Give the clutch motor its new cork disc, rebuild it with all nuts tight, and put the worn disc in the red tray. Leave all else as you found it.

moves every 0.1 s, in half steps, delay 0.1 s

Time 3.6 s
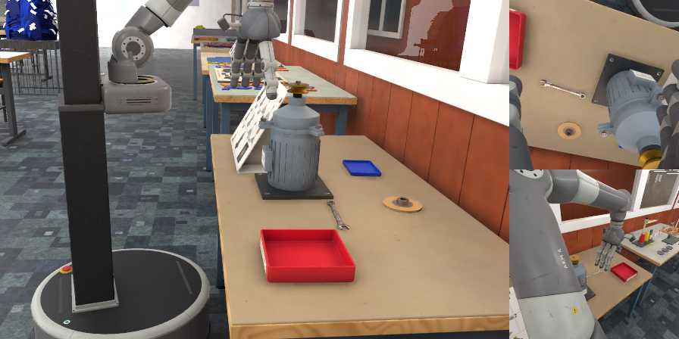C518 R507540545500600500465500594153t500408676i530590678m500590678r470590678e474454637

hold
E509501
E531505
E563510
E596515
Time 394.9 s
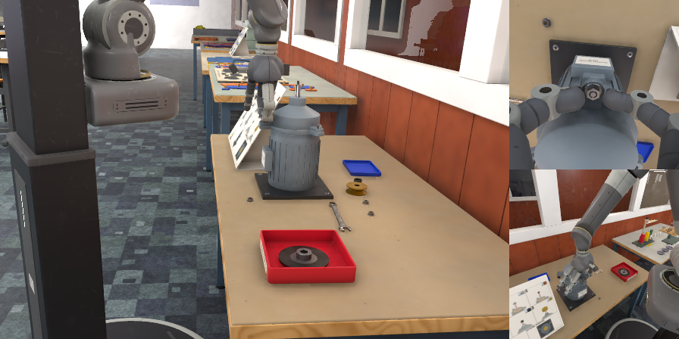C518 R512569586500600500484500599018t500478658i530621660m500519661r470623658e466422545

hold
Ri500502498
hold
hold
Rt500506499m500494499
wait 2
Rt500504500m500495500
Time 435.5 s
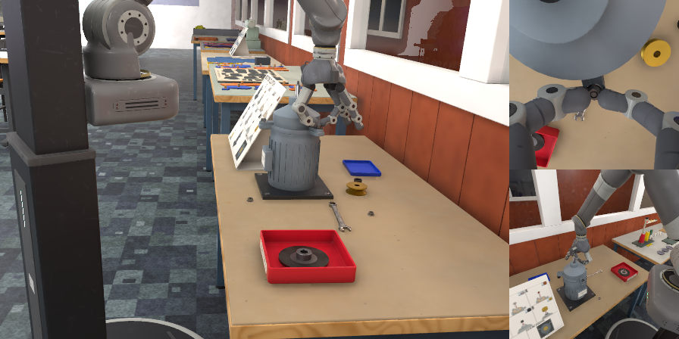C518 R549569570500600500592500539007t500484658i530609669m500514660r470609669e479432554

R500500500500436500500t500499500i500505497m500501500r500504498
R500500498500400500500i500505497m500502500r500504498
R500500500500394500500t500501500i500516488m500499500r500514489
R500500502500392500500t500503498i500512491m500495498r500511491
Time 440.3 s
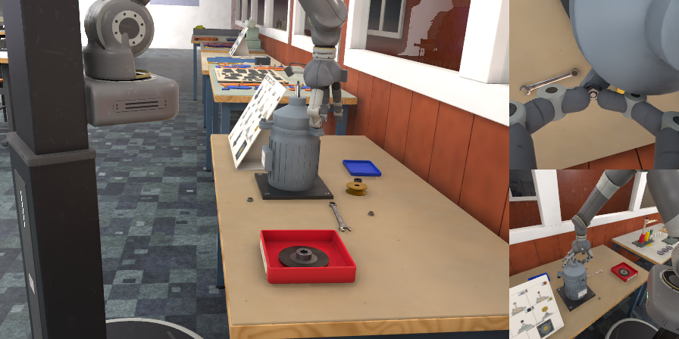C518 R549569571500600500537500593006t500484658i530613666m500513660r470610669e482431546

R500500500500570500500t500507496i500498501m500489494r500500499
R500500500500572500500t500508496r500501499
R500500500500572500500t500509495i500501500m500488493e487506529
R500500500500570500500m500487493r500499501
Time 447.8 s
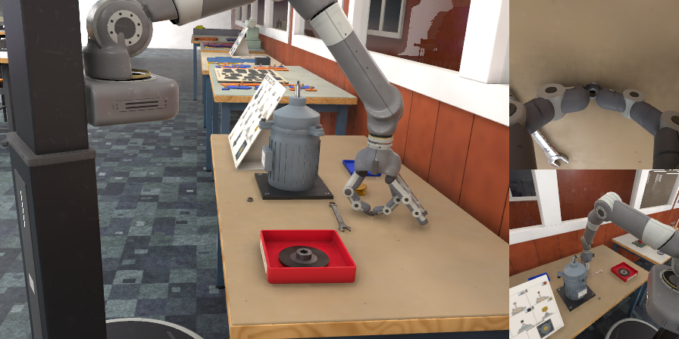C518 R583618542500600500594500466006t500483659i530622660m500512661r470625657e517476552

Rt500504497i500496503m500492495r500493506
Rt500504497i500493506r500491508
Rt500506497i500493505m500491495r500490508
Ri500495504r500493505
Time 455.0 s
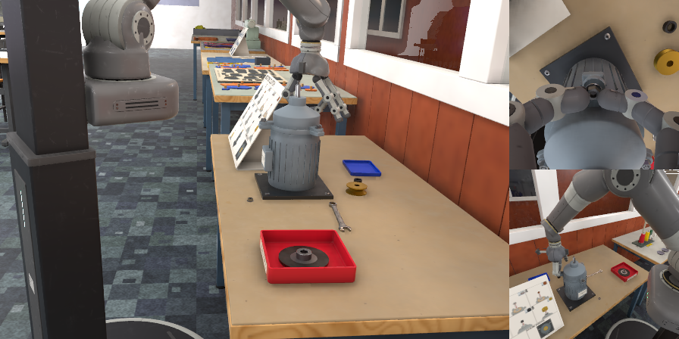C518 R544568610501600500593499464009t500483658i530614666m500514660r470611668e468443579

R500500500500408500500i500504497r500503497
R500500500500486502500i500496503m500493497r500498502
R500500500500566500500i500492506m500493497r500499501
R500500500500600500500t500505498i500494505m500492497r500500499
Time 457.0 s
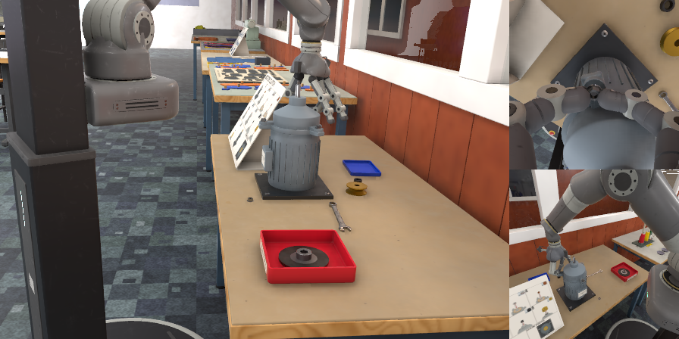C518 R544568610500600500574500433007t500484658i530611667m500514660r470608669e466445581

R500502500500436500500t500499500i500505496m500501500r500505497
R500500500500400500500r500505497
R500500500500394500500t500501500i500512490m500499500r500515488
R500500502500394500500t500503499i500508494m500495498r500511492
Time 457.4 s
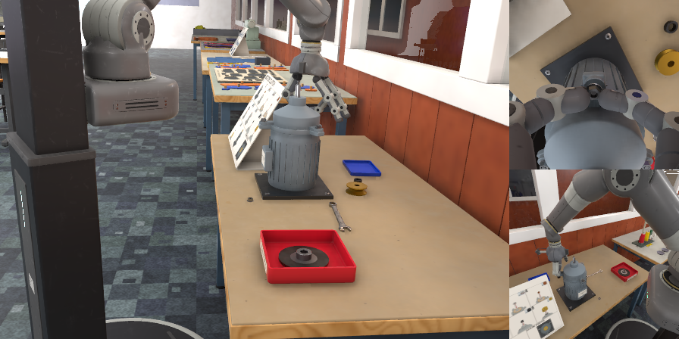C518 R544568610500600500593500464008t500483658i530614665m500515660r470612667e468444578

R500500502500408500500i500501499r500503498
R500500502500484500500i500493505m500494497r500495504
R498500500500566500500t500504498i500492506m500494497r500492506
R498502500500602500500i500492506m500493497r500492506
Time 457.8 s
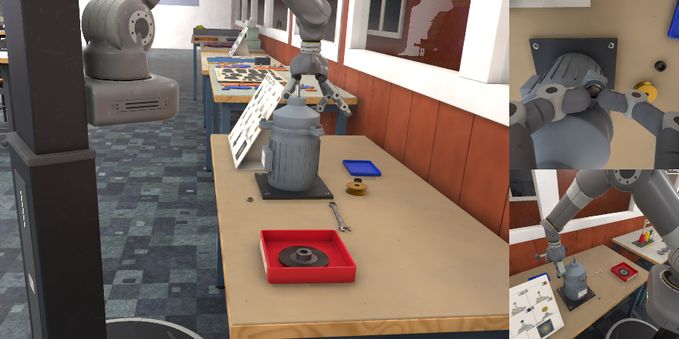C518 R544568610500600500600500498007t500484658i530616663m500514660r470617663e472441574

R500502498500608500500i500492505m500492496r500492505e468520537
R500500498500606500500t500505497i500492505m500491496r500492505
R498500498500590500500t500504498i500495503m500493497r500495503
R498500498500516500500t500501499i500502499m500498499r500502499
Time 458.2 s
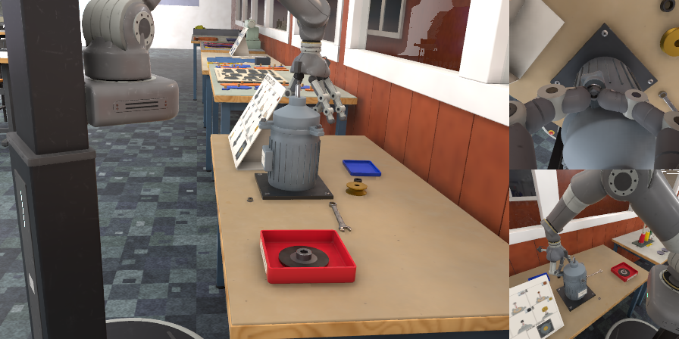C518 R544568610500600500568500427007t500484658i530607669m500514660r470608669e466445581

R500502500500438500500t500499500i500505497m500501500r500505497
R500500500500402500500
R502500500500394500500t500501500i500515488m500499500r500515489
R500500502500392500500t500503499i500511492m500495498r500511492
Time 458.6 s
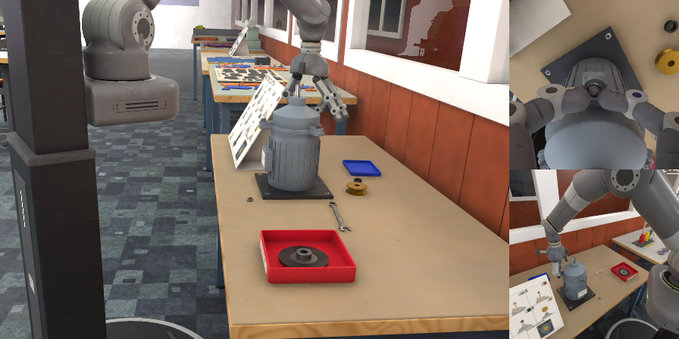C518 R544568610500600500589500455008t500484658i530611668m500514660r470611667e468444578

R500500502500408500500t500504498i500504498r500503498
R500500500500484500500i500495504m500494497
R500500498500566500500i500492506m500494497e480510524
R500502498500602500500t500504498m500493497r500494504
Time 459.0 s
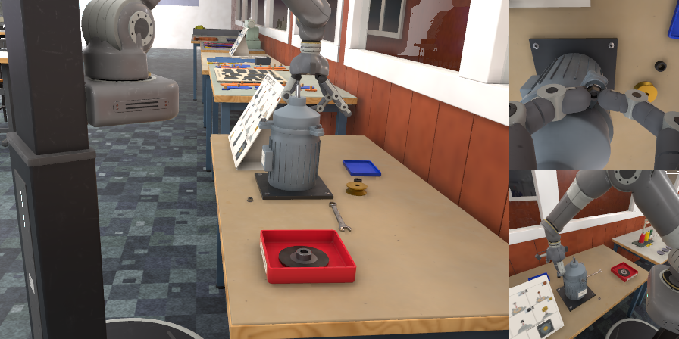C518 R544568610500600500600500506007t500484658i530619662m500514660r470619662e472441573

R500502498500608500500i500492505m500492496r500493505
R500500498500606500500t500505497i500492505r500492506
R498500498500590500500t500504498i500495503m500494497r500495503
R498500500500516500500t500501499i500502499m500498499r500501499
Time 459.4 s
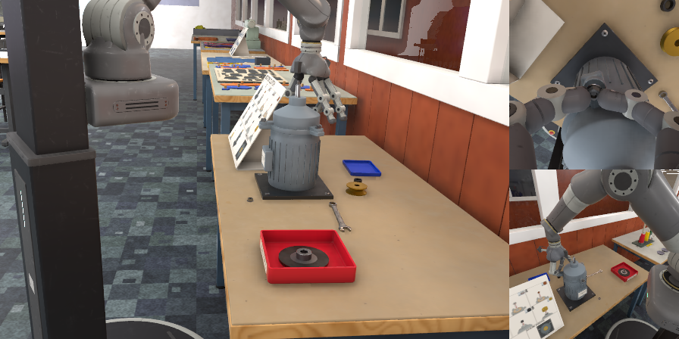C518 R544568610500600500574500433007t500484658i530609669m500514660r470612667e466445581

R500500500500438500500t500499500i500506496m500501500r500505496
R502500500500402500500
R500500502500394498500t500501500i500514489m500499500r500513490
R500500502500398498500t500503499i500510493m500495498r500508494
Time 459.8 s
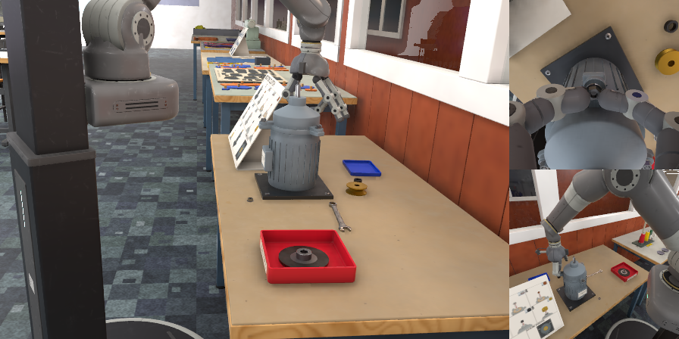C518 R544568610500600500593500464008t500483658i530613666m500515660r470614665e468444578

R500500500500410500500i500502499r500501499
R500500500500446502500t500504498i500493506m500494497r500494504
Ri500493506m500494497r500492506
R500500500500498500500t500505498i500494505m500493497r500492506
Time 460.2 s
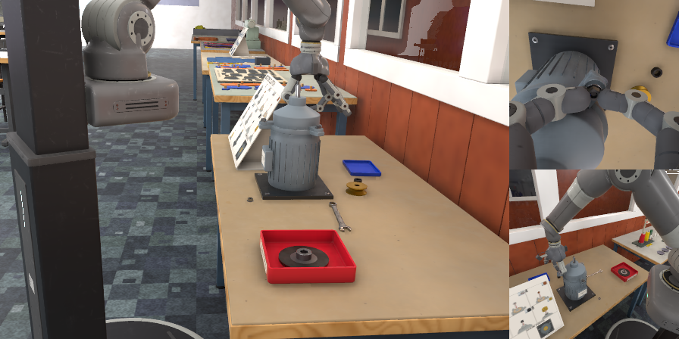C518 R544568610500600500599500517007t500484658i530617664m500514660r470616663e473441572

Rt500505497m500492496r500492505
R500500500500502500500t500506497i500496503r500492505
Ri500496503m500491496r500492505
R500502500500508500500r500492505
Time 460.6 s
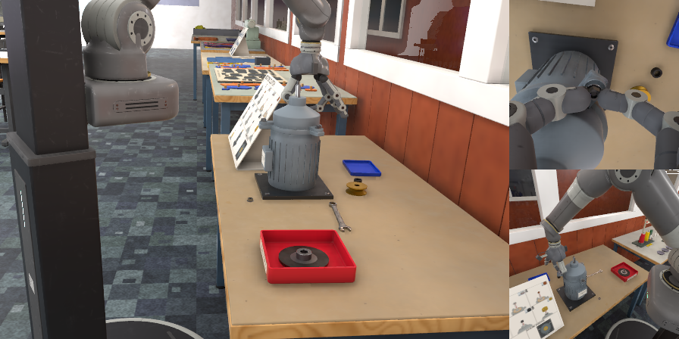C518 R544568610500600500599500517007t500484658i530612667m500514660r470608669e473441572

R500502498500540500500i500497502m500492496r500492505e486506517
R500502498500576500500r500493504
R500502498500596500500
R500502498500604500500
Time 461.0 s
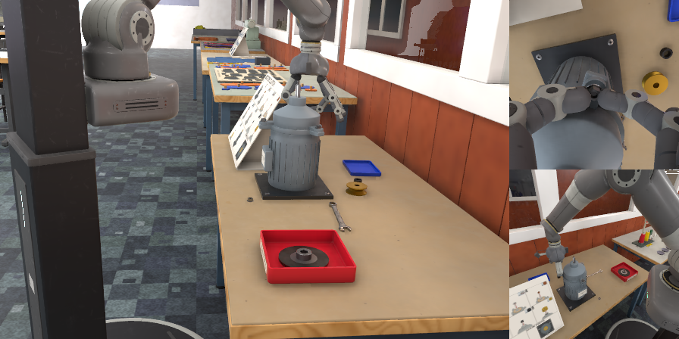C518 R544568610500600500597500477006t500484658i530608670m500514660r470599675e470442575

R500502498500606500500t500505497i500499501
R498502498500590500500t500504498m500494497r500499500
R498502500500516500500t500501499i500499500m500498499r500499500
R498502500500440500500t500499500i500501500m500501500r500497501
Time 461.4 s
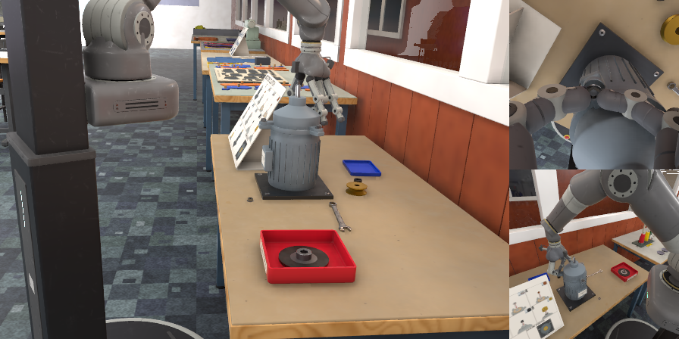C518 R544568610500600500563500423006t500484658i530607671m500513660r470601673e465446582

R498502498500404500500m500502500r500498501
R498502500500394500500t500501500i500520485m500499500r500527482
R500500502500392500500t500503498i500516488m500496498r500525484e523486472
R500500500500408500500t500504498i500507495m500494498r500515491
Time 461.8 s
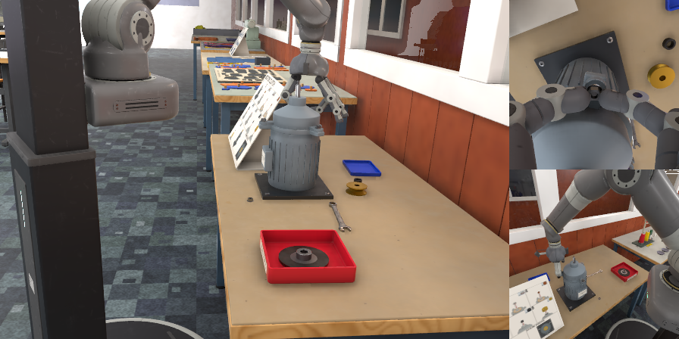C518 R544568610500600500597500474008t500483658i530610669m500515660r470602673e470443576

R500500500500486500500r500497502
R500500500500566500500i500495504m500494497r500494505
R500500498500600500500t500504498i500495504m500493497r500495504
R500500498500606500500i500495504r500494504
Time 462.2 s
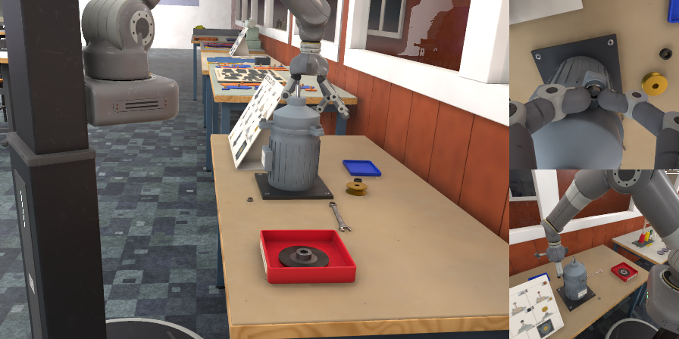C518 R544568610500600500597500478007t500484658i530617664m500514660r470615665e470442575

R500500498500606500500t500505497i500495504m500492496r500496503
R500500498500590500500t500504498m500494497
R500500500500516500500t500501499i500501499m500498499r500502498
R500500500500438500500t500499500i500503497m500501500r500503498
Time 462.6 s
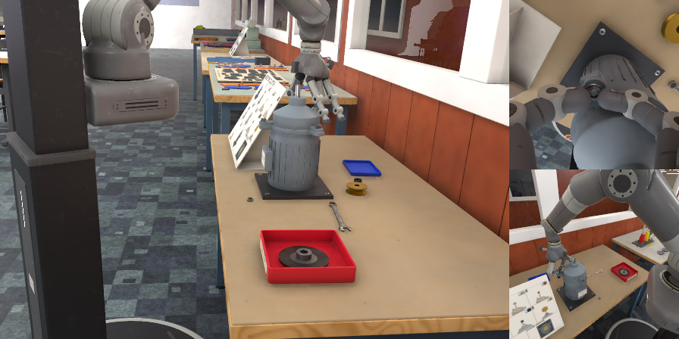C518 R544568610500600500562500421007t500484658i530612668m500514660r470612668e465446582

R500500500500400500500i500504497
R500500500500394500500t500501500i500512490m500499500r500513490e523484472
R500500502500394500500t500503499i500508494m500496498r500509492
R500500502500406500500t500504498i500501499m500494497r500504497
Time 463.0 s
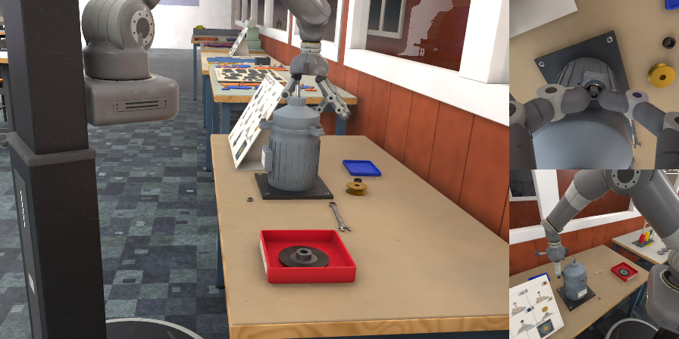C518 R544568610500600500599500483008t500484658i530619662m500515660r470618663e470443577

R500500500500482500500i500495504r500498502
R500500498500566500500t500504498i500493506m500493497r500495504
R500500498500602500500i500492506r500493505
R500500498500608500500t500505497i500492506m500492496r500494505
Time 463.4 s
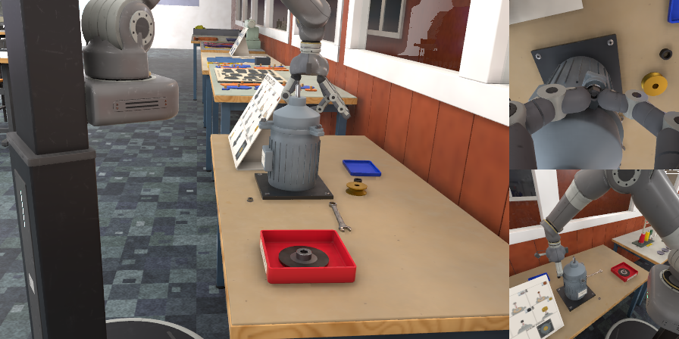C518 R544568610500600500597500478007t500484658i530616664m500514660r470616665e471442575

R500500498500606500500i500493505r500496503
R498502498500590500500t500504498m500494497
R498500498500516500500t500501499i500501499m500498499r500501499
R500500500500436500500t500499500i500504497m500501500
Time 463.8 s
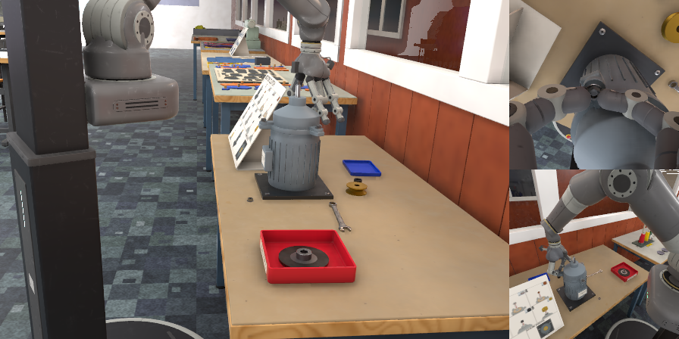C518 R544568610500600500562500421006t500484658i530609670m500514660r470611668e465446582

R500500500500400500500e521484472
R500500502500394500500t500501500i500514489m500499500r500516487
R500500502500392500500t500503499i500510492m500496499r500515488
R500500502500408500500i500503498m500494498r500511492
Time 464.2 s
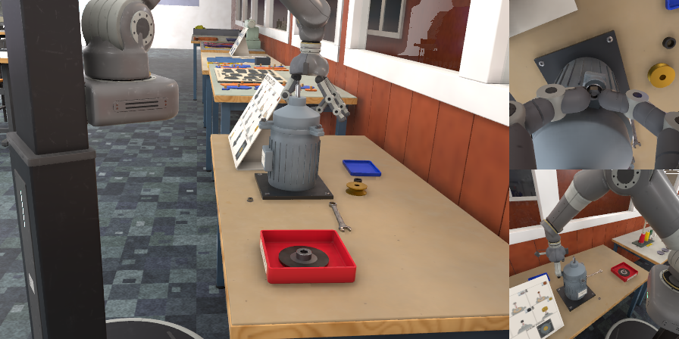C518 R544568610500600500596500474008t500484658i530615665m500515660r470609669e469443577

R500500500500484500500t500504498m500494497r500502499
R500500500500566500500i500493506m500494497r500497502
R498502500500602500500t500505497i500494505m500493496r500494505
R500502498502606500500i500493505m500492496r500494504
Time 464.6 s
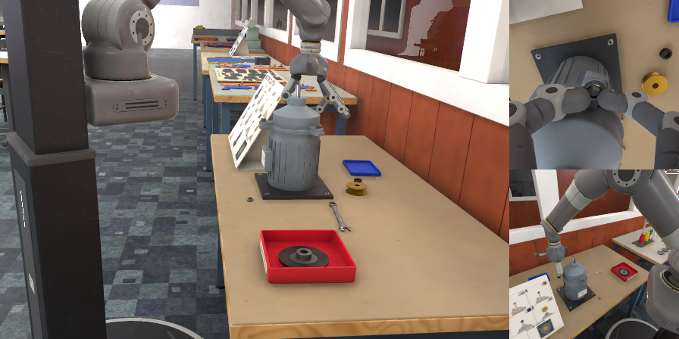C518 R544568610500600500599500488007t500484658i530618663m500514660r470617664e471442575

R500500498500606500500i500494504r500496503e470520537
R498500498500590500500t500504498i500497502m500494497r500498501
R498502500500516500500t500501499i500504497m500498499r500501500
R500502500500436500500t500499500i500508494m500501500r500501499
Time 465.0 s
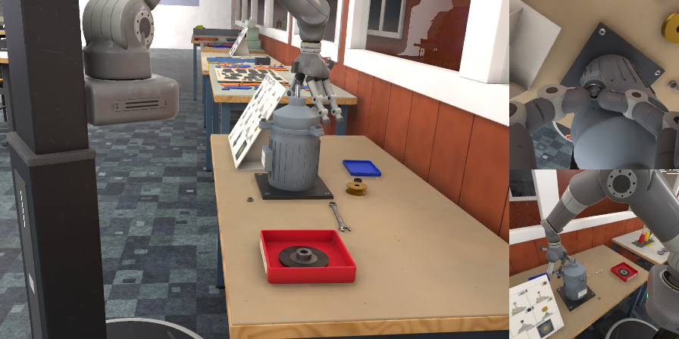C518 R544568610500600500562500421007t500484658i530607671m500514660r470612668e465446582

R500500500500400500500
R500500502500394500500t500501500i500516487m500499500r500514488
R500500502500392500500t500503499i500514489m500496498r500511491
R500500500500406500500i500509493m500494498r500503497
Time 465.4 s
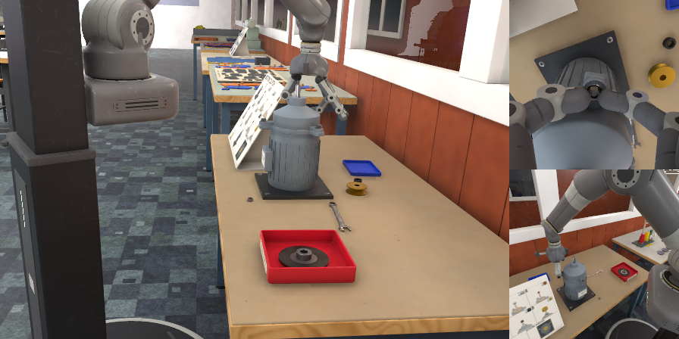C518 R544568610500600500599500484008t500484658i530614666m500515660r470617663e470443577

R500500500500484500500t500503498i500502498r500493505
R500500498500568500500t500504498i500497502m500494497e480512524
R500500498500602500500i500496503m500493497r500492505
R500500498500606500500t500505497i500497502m500493496r500492505
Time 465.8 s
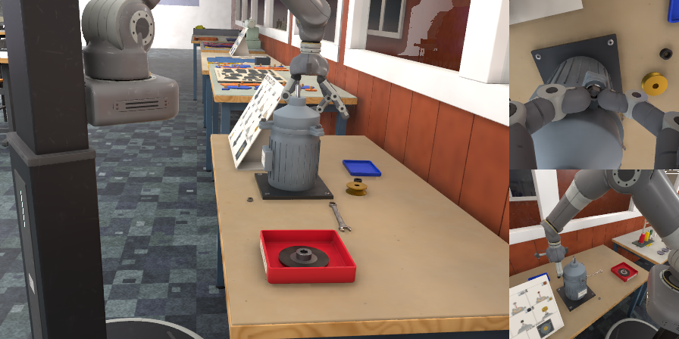C518 R544568610500600500597500477007t500484658i530613666m500514660r470614665e471442575

R500502498500606500500i500498501m500492496r500492505
R500502498500590500500t500504498m500494497r500495503
R498500498500516500500t500501499i500503498m500498499r500501499
R500500498500436500500t500499500m500501500r500505497
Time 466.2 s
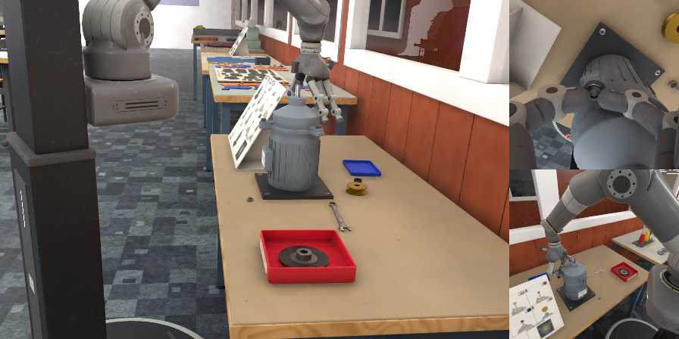C518 R544568610500600500562500422007t500484658i530606672m500514660r470606670e465446582

R500500500500400500500
R500500502500394500500t500501500i500517486m500499500r500516489
R500500502500394500500t500503499i500514489m500496499r500512492
R500500502500408500500i500509493m500494498r500503498
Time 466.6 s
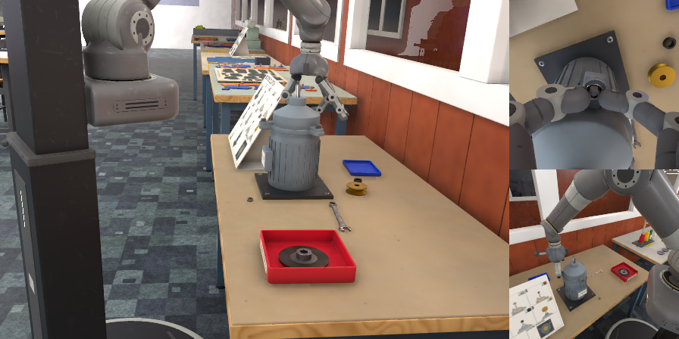C518 R544568610500600500599500484008t500484658i530614666m500515660r470617663e470443576

R500500500500484500500i500501499r500495504e500500500
R500500500500566500500t500504498i500496503m500494497
R498502500500600500500i500494504m500494497r500492506
R500502498500606500500t500505497i500492506m500493496r500492506
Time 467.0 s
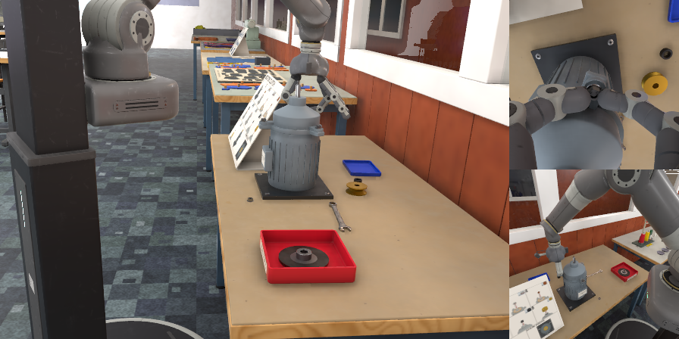C518 R544568610500600500597500478007t500484658i530617664m500514660r470616664e471442576

R500502498500606500500i500492505m500492496r500492505
R498502498500592500500t500504498i500495503m500494497
R498500498500516500500t500501499i500501499m500498499r500502499
R500500500500436500500t500499500i500506496m500501500
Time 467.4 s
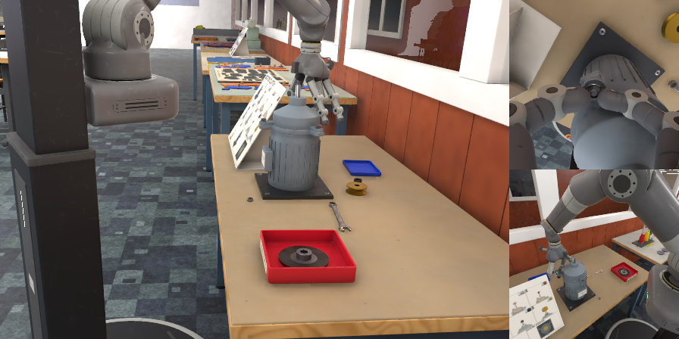C518 R544568610500600500562500421007t500484658i530609669m500514660r470608669e465446582

R500500500500402500500r500504497
R500500500500396500500t500501500i500513490m500499500r500513489
R500500502500398500500t500503499i500508493m500496498r500511491e521486474
R500500502500410500500i500501499m500494498r500508493
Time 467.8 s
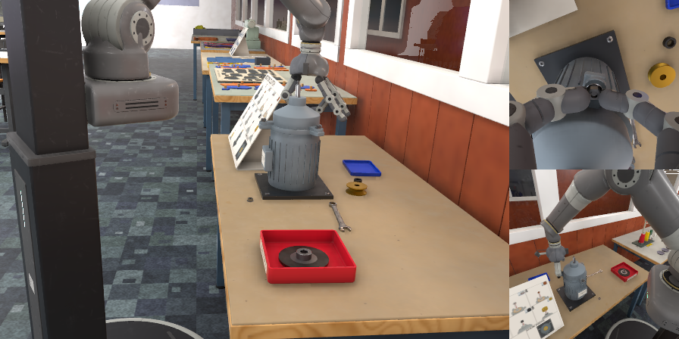C518 R544568610500600500599500483008t500484658i530619662m500515660r470614666e470443576

R500500502500446500500t500504498i500494505m500494497r500501499
R500500498i500492506m500493497r500496503
R500500498t500504498i500492506r500496503
Rt500505497i500492505m500492496r500497502
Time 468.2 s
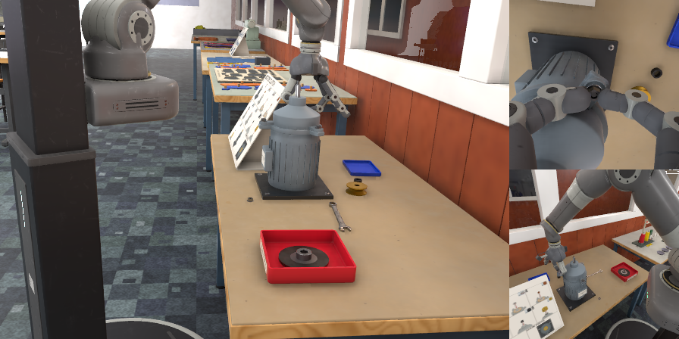C518 R544568610500600500599500517007t500484658i530614665m500514660r470613666e473441573

R500500498500508500500i500492505r500497502
R500500498500540500500i500492505
R500500498500576500500i500492505
R500500498500596500500i500492505r500501499
